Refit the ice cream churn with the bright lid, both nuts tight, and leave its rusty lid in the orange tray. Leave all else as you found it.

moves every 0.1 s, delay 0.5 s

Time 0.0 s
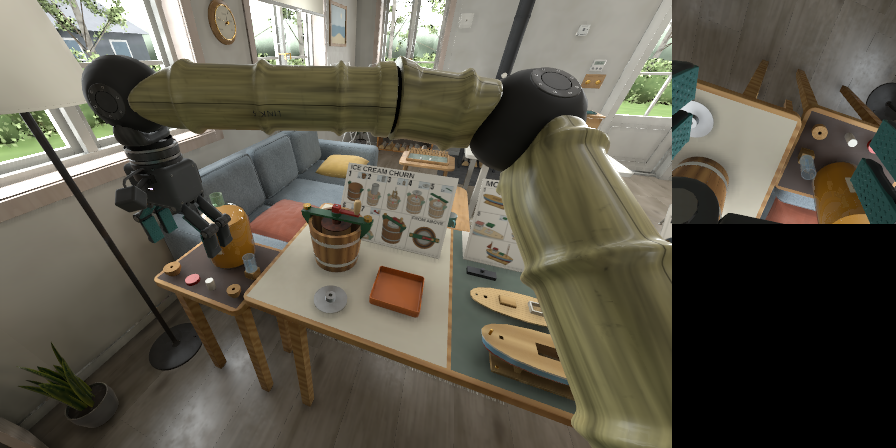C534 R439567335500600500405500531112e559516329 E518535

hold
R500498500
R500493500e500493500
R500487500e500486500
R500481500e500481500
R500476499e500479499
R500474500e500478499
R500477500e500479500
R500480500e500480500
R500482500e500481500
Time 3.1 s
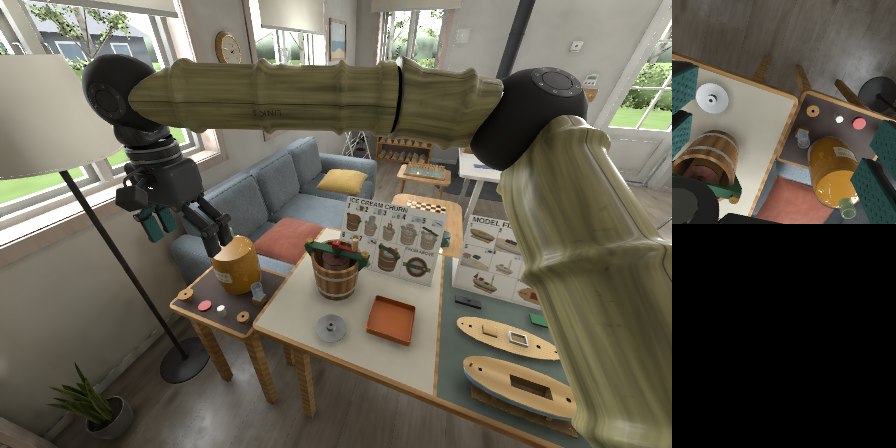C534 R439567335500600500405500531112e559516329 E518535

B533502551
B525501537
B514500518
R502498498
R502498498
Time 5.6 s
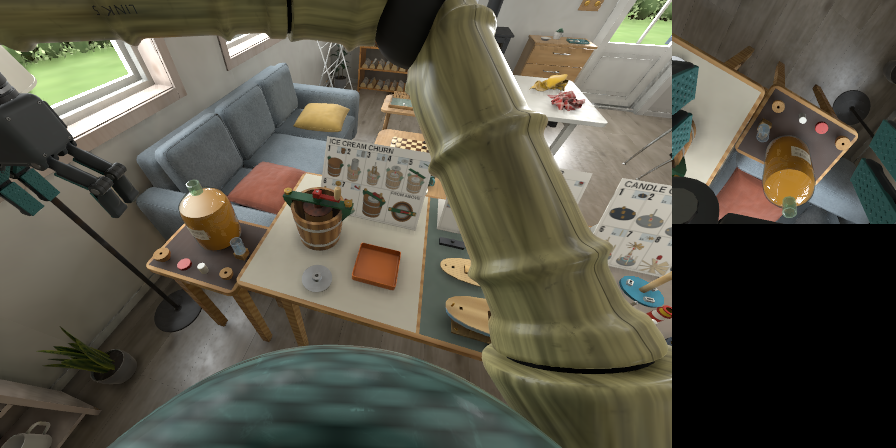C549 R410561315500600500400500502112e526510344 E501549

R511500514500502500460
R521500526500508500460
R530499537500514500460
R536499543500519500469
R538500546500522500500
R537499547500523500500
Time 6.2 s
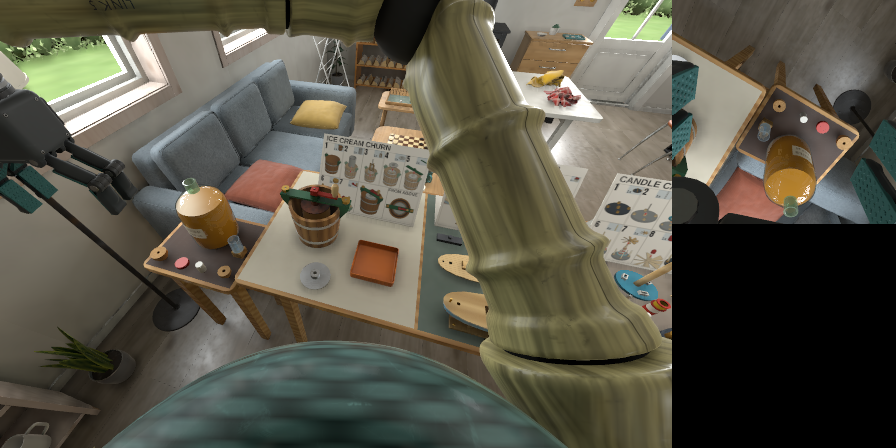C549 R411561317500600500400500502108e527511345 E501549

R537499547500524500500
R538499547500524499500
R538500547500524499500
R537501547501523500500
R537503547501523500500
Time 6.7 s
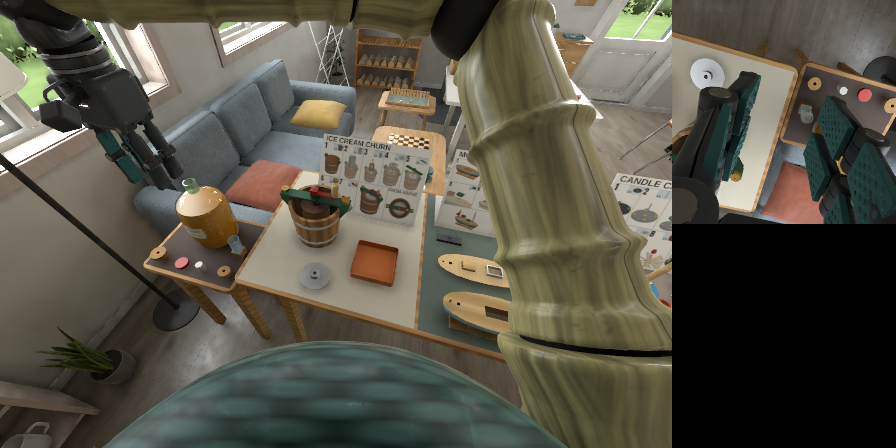C549 R430561340500600500407500538045e550511349 E501549

R537506547500524499500
R537511547500524499500
R536516545501523500500
R535520544501524500500
R534526541501524500500
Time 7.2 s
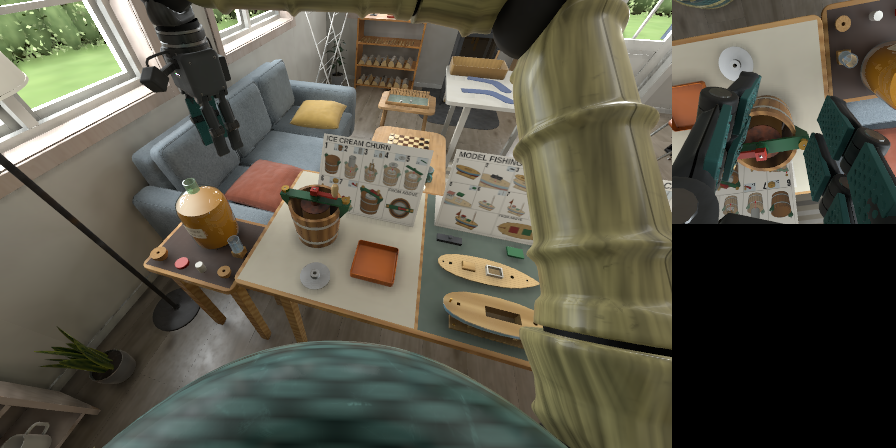C549 R450562366499600500433500574044e569511349 E501549

R530533538500523500500
R526541534500523499500
R523547529501524499500
R518552522501524500500
R514554516501523500500
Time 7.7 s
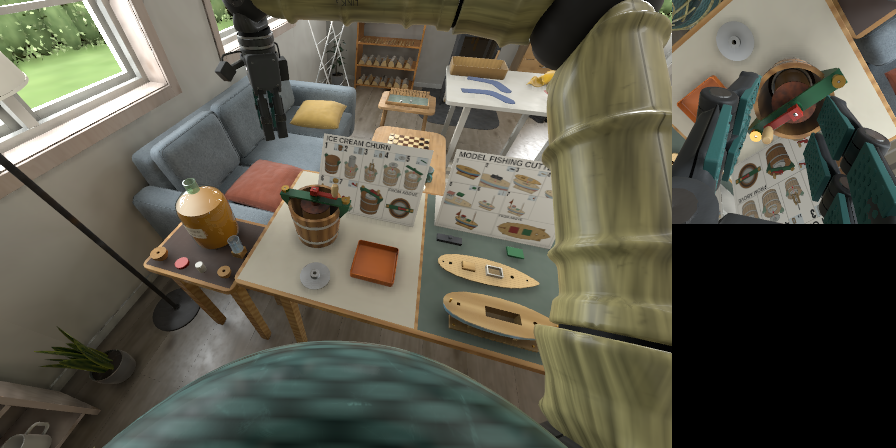C549 R470571391500600500472500596045e582515349 E501549

R508554511501520500500e503523508
R504551507501516500500
R501538502500510500500
R501523500
R500510499
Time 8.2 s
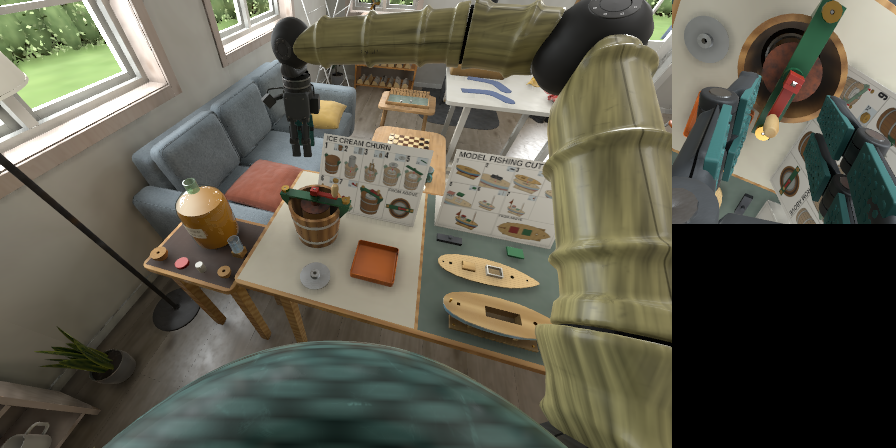C549 R482597405500600499516500599045e588525352 E501549

hold
hold
hold
hold
hold
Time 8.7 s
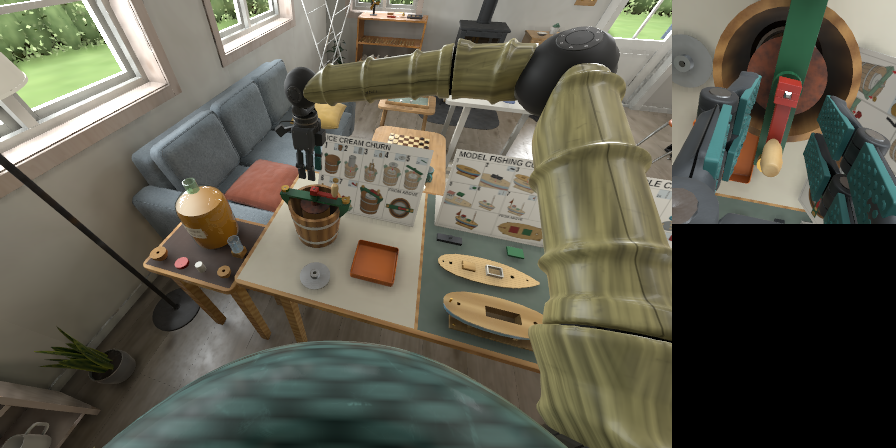C549 R483615407500600500532500595045e588532355 E501549

R499499500
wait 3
R502507500
R504516501500499500500
R504527502500498500500
R504533502500497500500
R502531500
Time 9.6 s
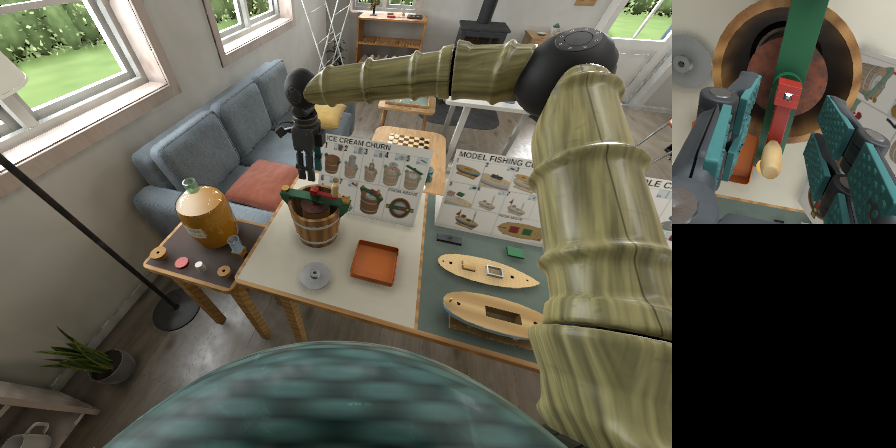C549 R483615407500600500532500595045e588532355 E501549

R501524500
R500517500
R500513499
R499506500
hold
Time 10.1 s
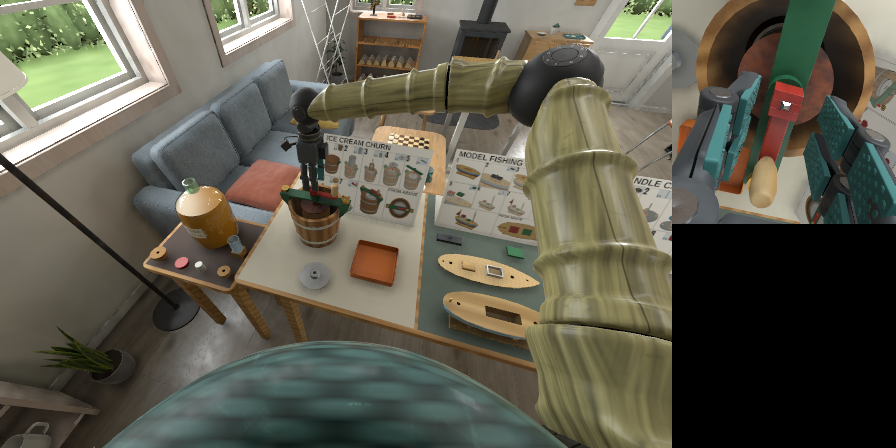C549 R485627408500600499529500596045e588537356 E501549

R500499500
hold
hold
hold
R499500500500500500460
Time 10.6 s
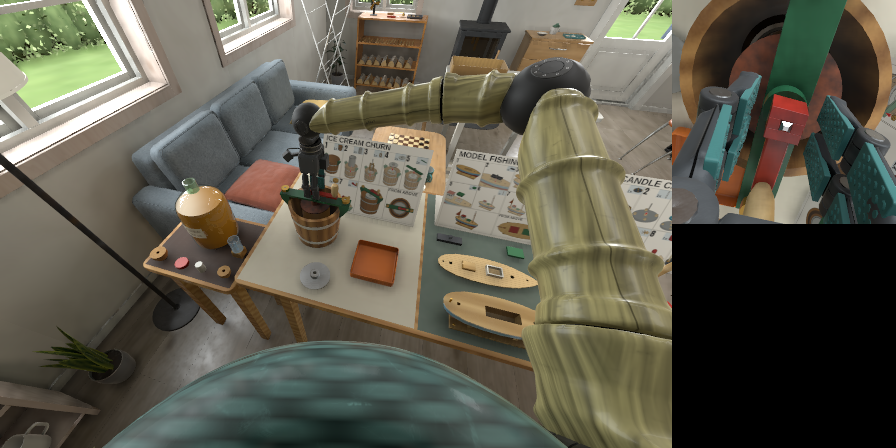C549 R485634408500600500529500596045e588542358 E501549

R499500500500500500460
R500500499500500500460
R500500499500500500476
hold
hold
hold
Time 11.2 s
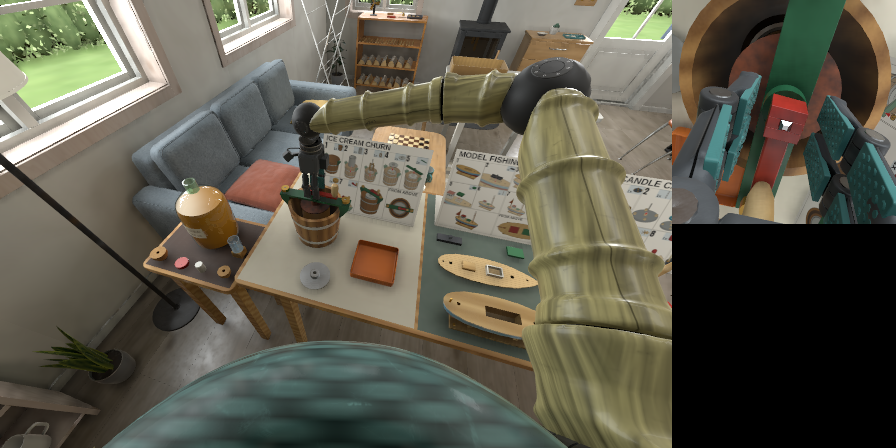C549 R485634408500600500529500596035e588542358 E501549

hold
R500492500
R500484500
R500477500
R498475497500498500500
R489477486500490500500
R477483473500480499500
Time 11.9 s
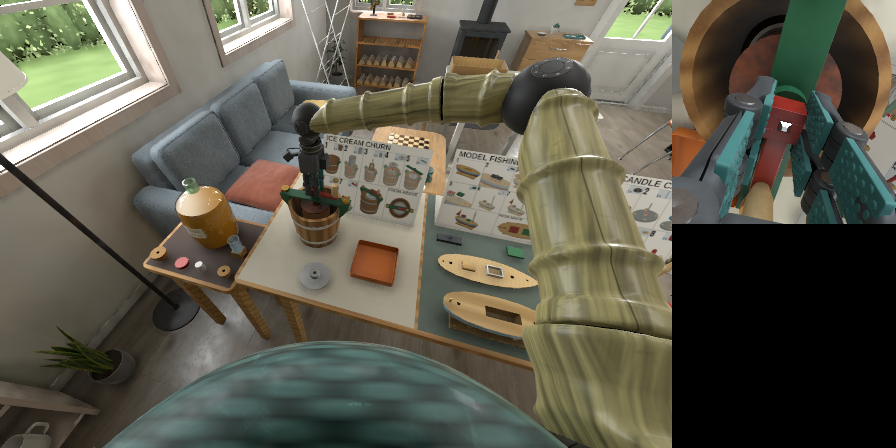C549 R485634408500600500529500596023e588542358 E501549

R467491461500468499500
R462500455500459499500
R462510454500456499500
R464520455500456499500
R467532461500456499500
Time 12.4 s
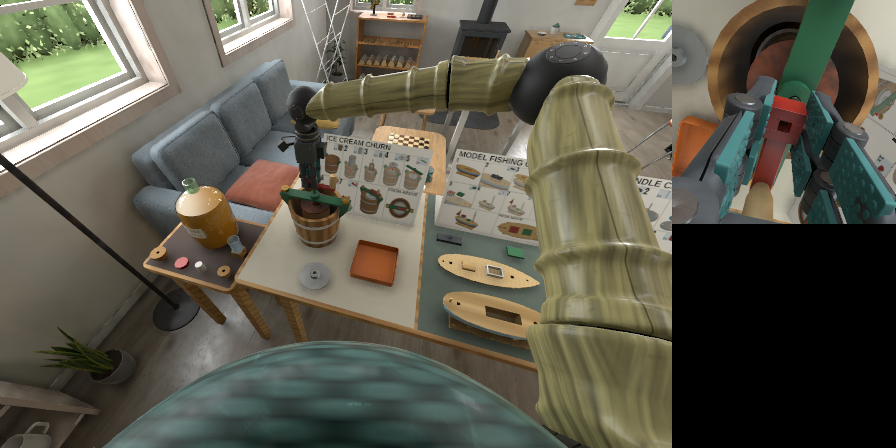C549 R480622402500600500513500599023e587535356 E501549

R472542467500456499500
R479552475500456500500e481535510
R485556482501456500500e485539509
R491559488501456500500
R494561492501457500500
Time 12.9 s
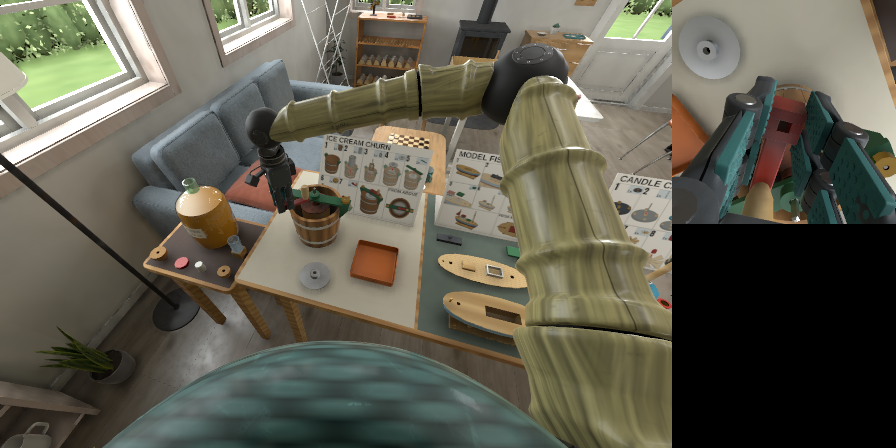C549 R461629379502600502438500578023e574540360 E501549

R496561497501463501500
R499558500501473501500
R501548500501485500500
R501535500
R501523501
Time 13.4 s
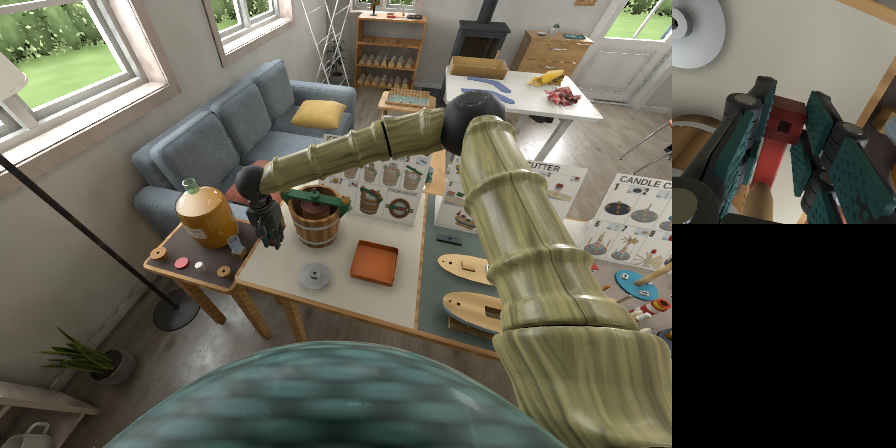C549 R453661369501600503400500507023e565560364 E501549

R501515501
R500507501
hold
R500500499
hold
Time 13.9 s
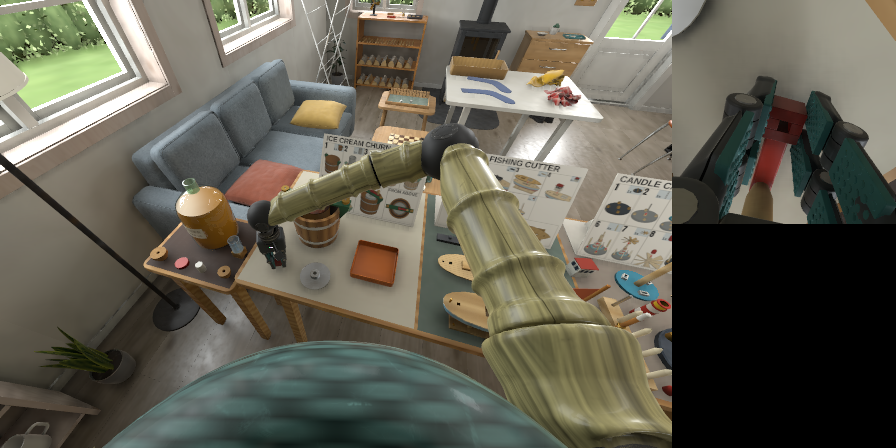C549 R453684369500600504402500480023e561574365 E501549

R500500500501500501521
hold
R500500500500500500500
hold
hold
hold
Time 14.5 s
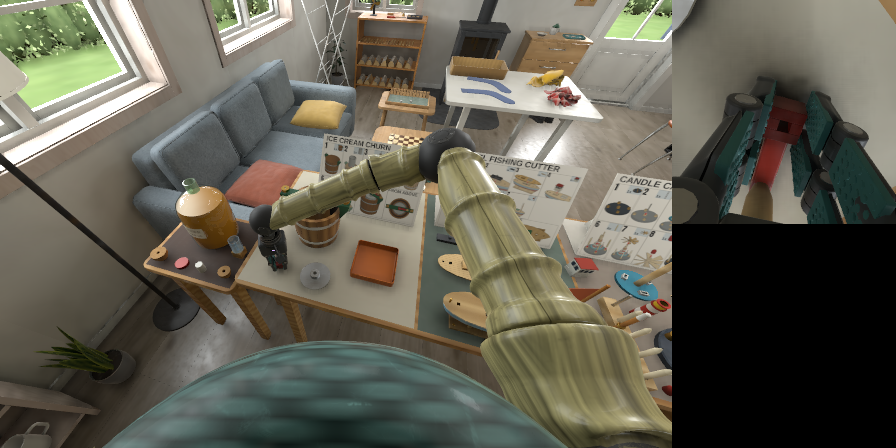C549 R453686369499600504402500481023e561575365 E501549

R500491500
R500481500e505492500
R500468500
R501460500500504500500
R500458501500521500500
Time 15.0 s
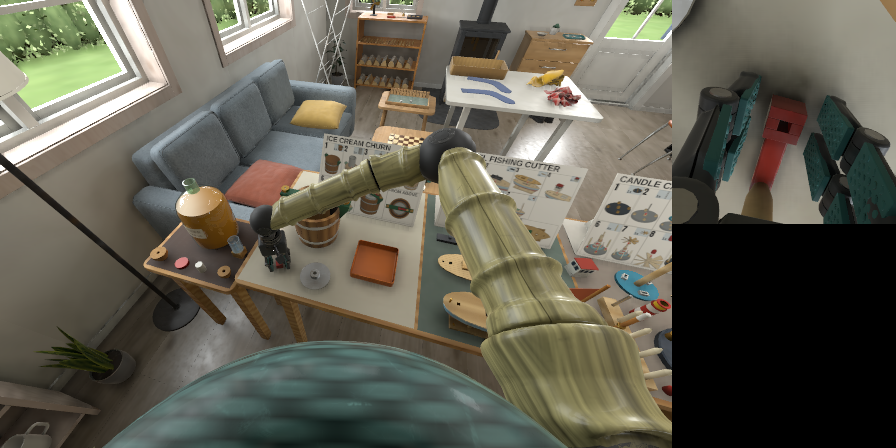C549 R453686369499600504402500481044e561575365 E501549

R500462502499540500500
R500468503499550500500
R501472504499552500500
R501474505499553500500
R501473507499555500500e503486498
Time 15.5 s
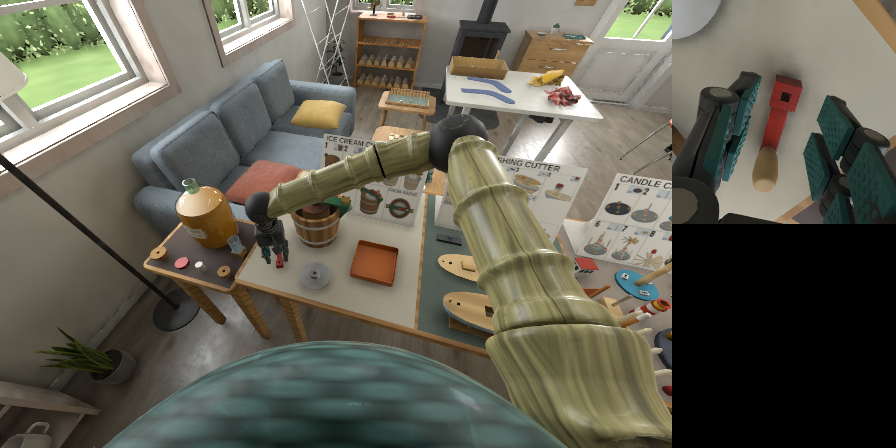C549 R453669369499600505400499494044e564565364 E501549

R501473510499556500500
R501475512499556501500
R502476513499555501500
R502476515500556500500
R502478518500556500500
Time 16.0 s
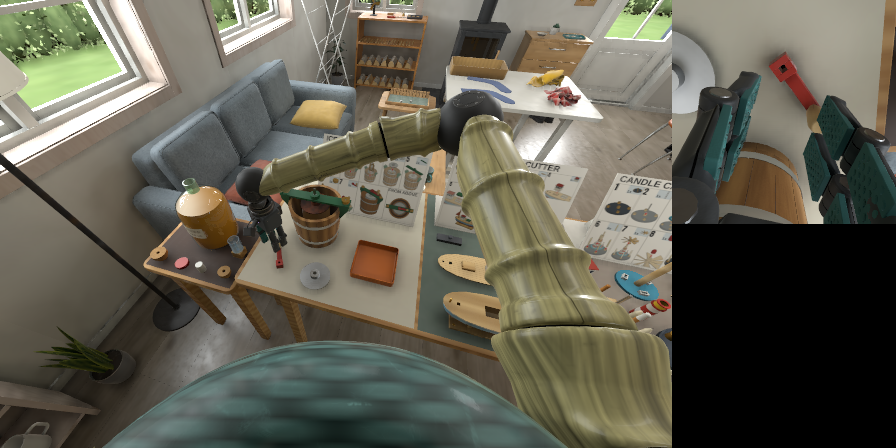C549 R453653372502600503439499579044e565555363 E501549

R502480520500555501500
R503483521500555501500
R504484523500555500500e500487497
R503486524500556500500e499488497
R503488525501556500500
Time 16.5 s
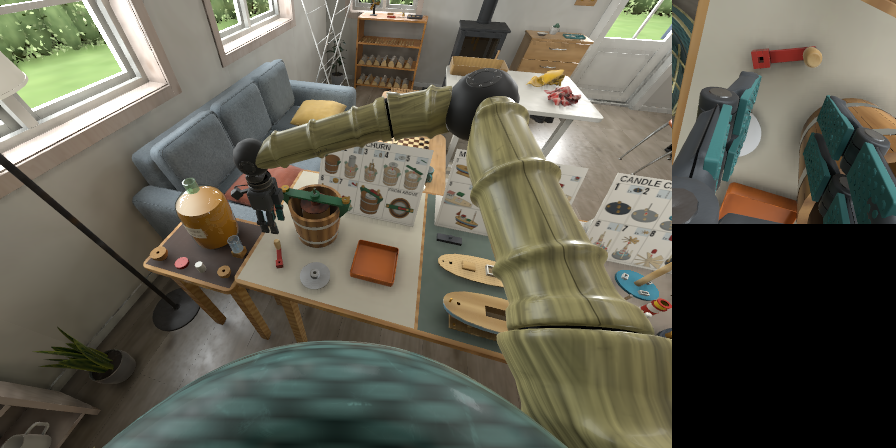C549 R454639380502600499539500592044e566545362 E501549

R503490526501555500500
R503491527501555500500
R503493527500555500500
R503495527500555500500
R504496527501554499500
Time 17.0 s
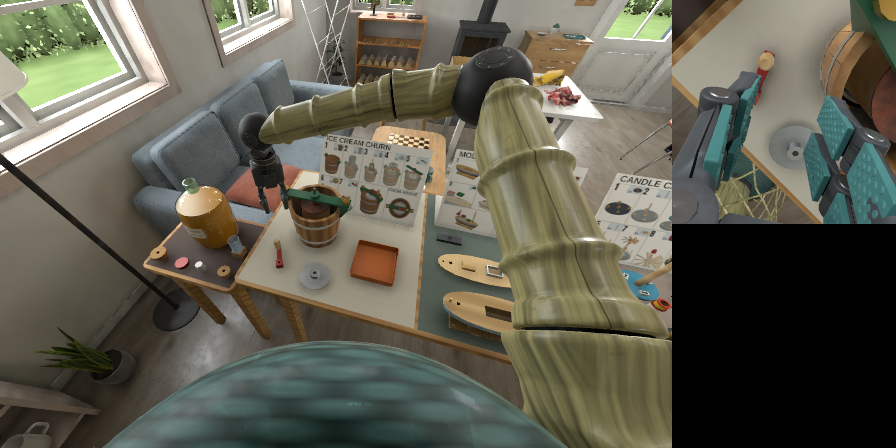C549 R456631392500600499599500513044e565537360 E501549

R504497526501550499500
R503498523501536500500
R502498519500520500500
R502499512500509500500
hold
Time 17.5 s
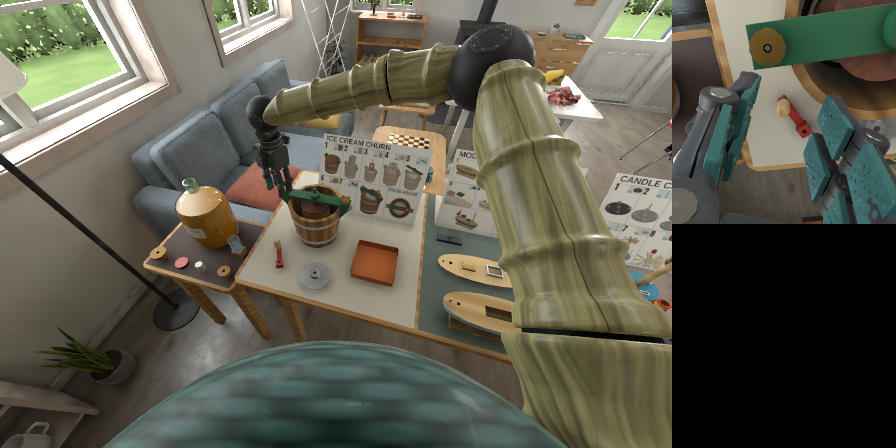C549 R457628406499600499569500428044e561532358 E501549

hold
hold
R499507499
R498515499
R498519500
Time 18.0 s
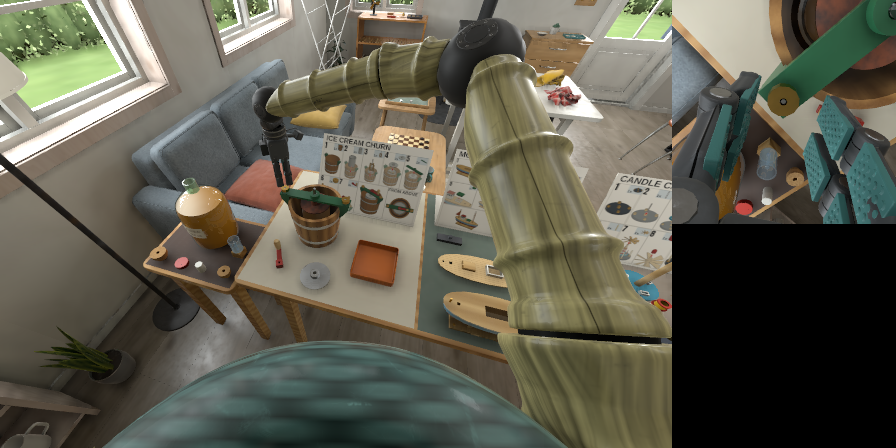C549 R459627415499600500529500404044e556530358 E501549

R499519500
R500516500
R501512500
R500506500
hold
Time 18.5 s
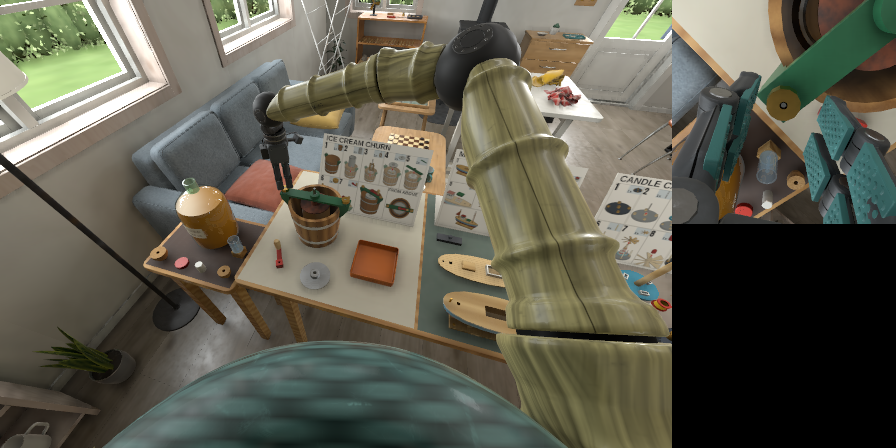C549 R458632415500600500529500404044e555533358 E501549

R500500500
hold
hold
hold
R500500499500500500460
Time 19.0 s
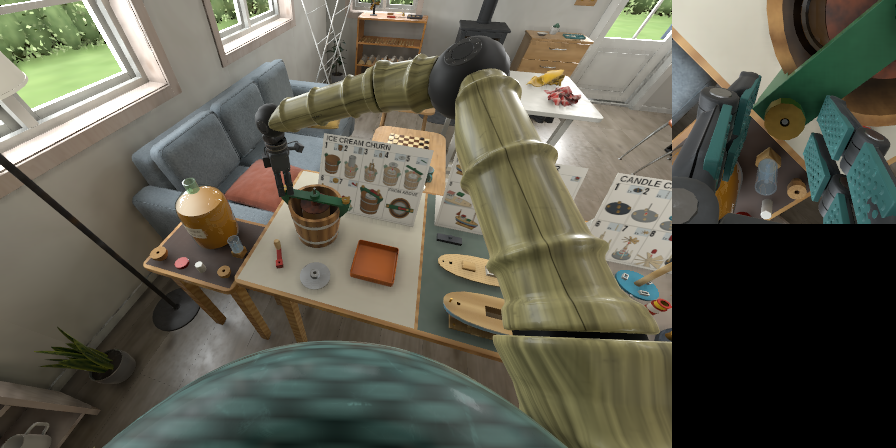C549 R458638415500600500529500404044e555536359 E501549

R500500499500500500460
R500499500500500500460
hold
hold
hold
hold
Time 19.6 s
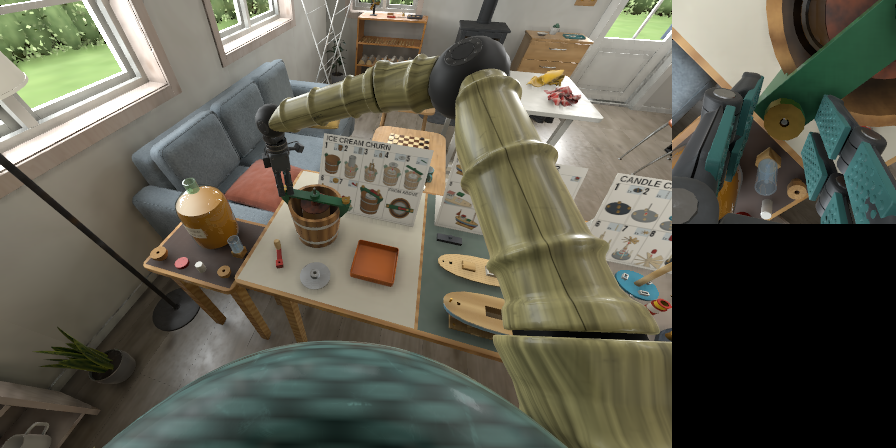C549 R458638415499600500529500404025e555536359 E501549

hold
R499499500500478499500
R499499500500456499500
R499499500500447500500
R499499500500446501500
R499499500500446501500
R499499500500446500500
R499499500500446500500e510520504
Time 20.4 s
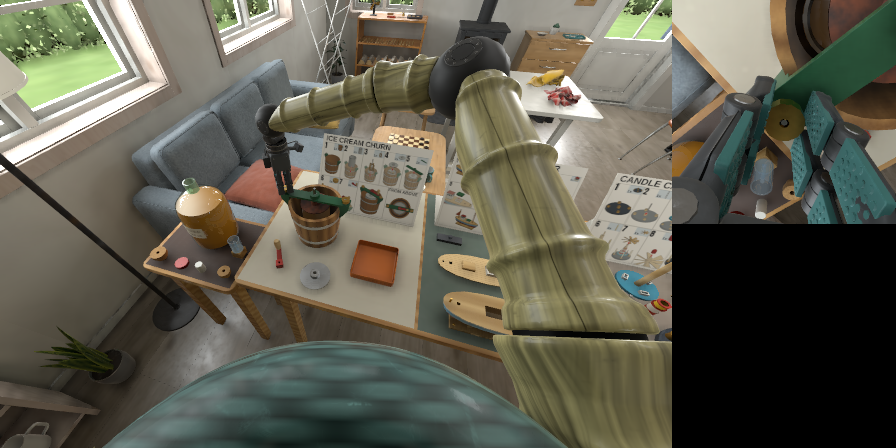C549 R458638415500600500549500413024e556538360 E501549

R499499500500447501500
R499499500500447501500
R499499500500448500500
R498499500500449500500
R498499500500449501500
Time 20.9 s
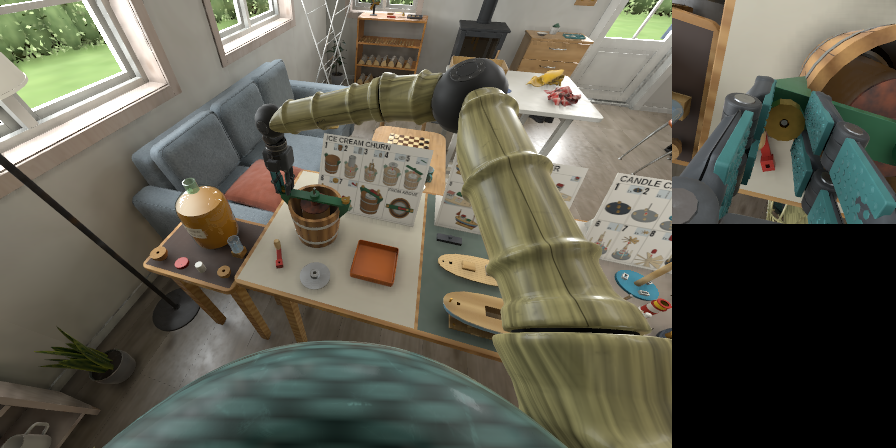C549 R458638415501600500600499494024e560546362 E501549

R498499500500448501500
R498499500500449500500
R498499500500449500500
R498499500500449501500
R498499499500449501500
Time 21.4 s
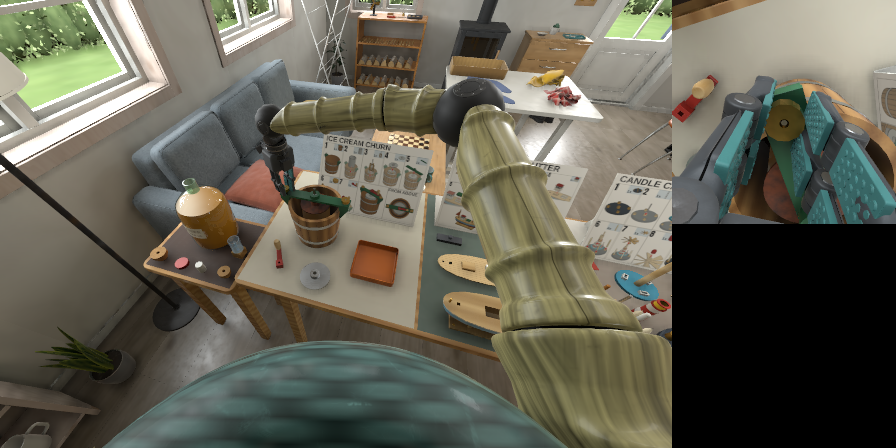C549 R458638415500600500562500579024e563553363 E501549

R498499499500449500500
R498499499500449500500
R498499499500449500500
R498499499500448500500
R498499499500448500500
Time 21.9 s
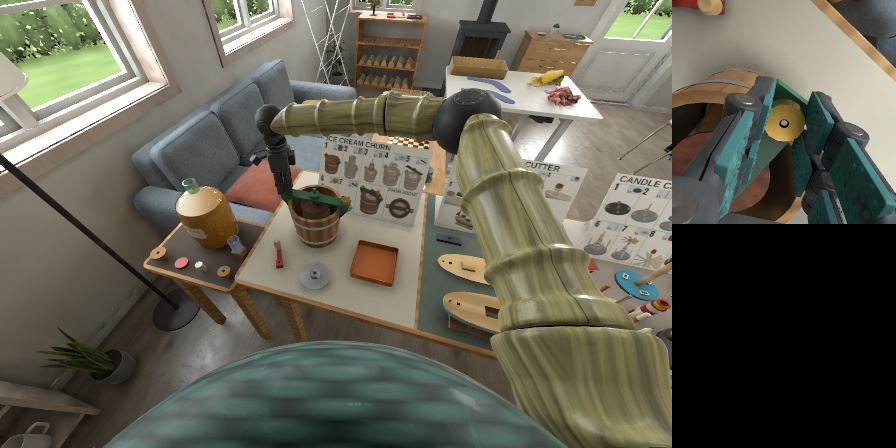C549 R459638415500600500481500598024e564556363 E501549

R498499499500449500500
R498499499500449500500e503509500
R499499499500449500500
R499499499500449500500
R499499499500449500500
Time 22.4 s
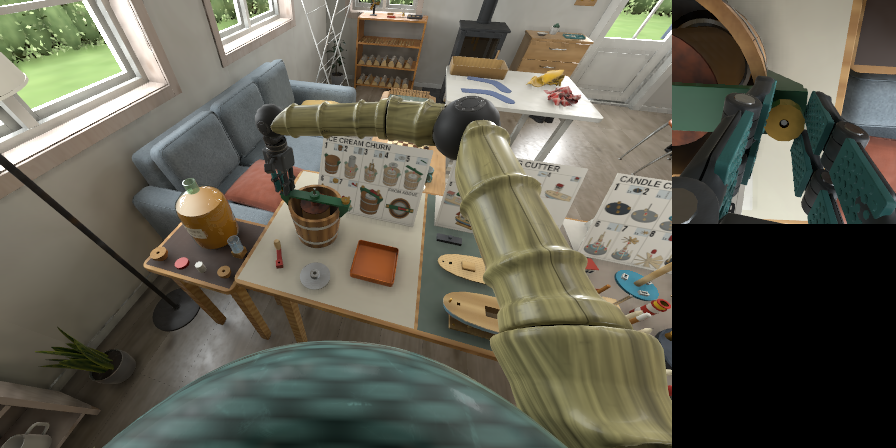C549 R458638415500600500405500532024e565560364 E501549

R499499499500450500500e501512501
R499499499500466500500
R499499499500486500500
hold
hold
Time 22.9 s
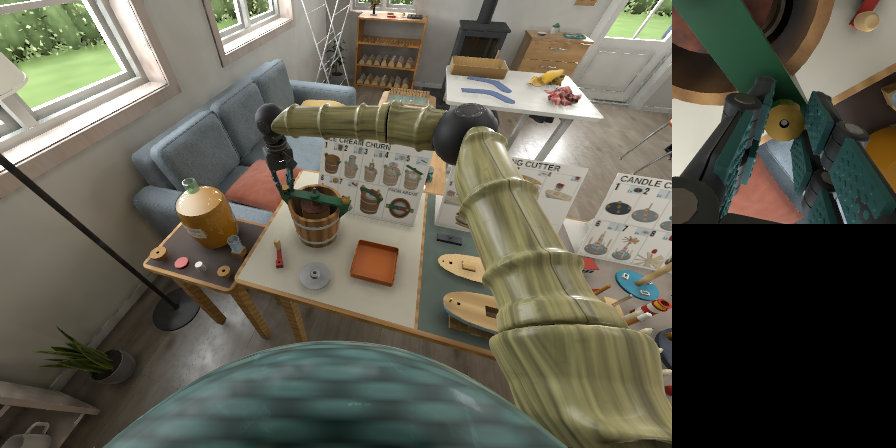C549 R458638415500600500419500441024e566563364 E501549

R499499499500500500514
hold
hold
hold
R500500500500502500500
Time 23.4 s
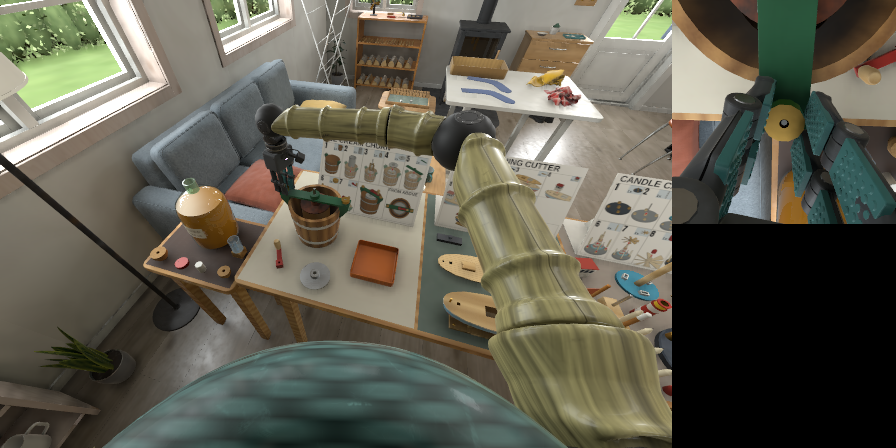C549 R458638415500600500449500414024e566566364 E501549

R500500500500518500500
R500500500500539500500
R500500500500550500500
R500500500500552500500e500500500
R500499500500552500500
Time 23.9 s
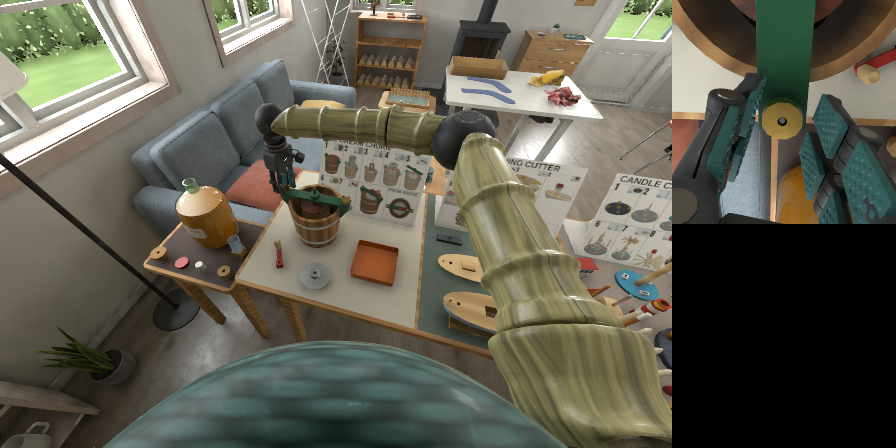C549 R458638415500600500448500414038e566565364 E501549

R500500500500552501500
R500500500500552501500
R500500500500552500500
R500499500500552500500
R499499499500552500500
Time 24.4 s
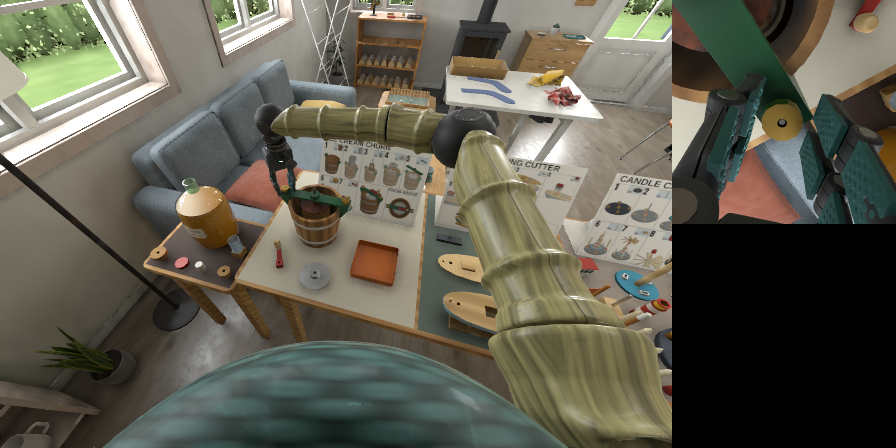C549 R458638415500600500403500475038e566565364 E501549

R500499499500552500500
R500500500500552500500
R500500500500553501500e500498500
R500500500500552501500
R500500500500552500500
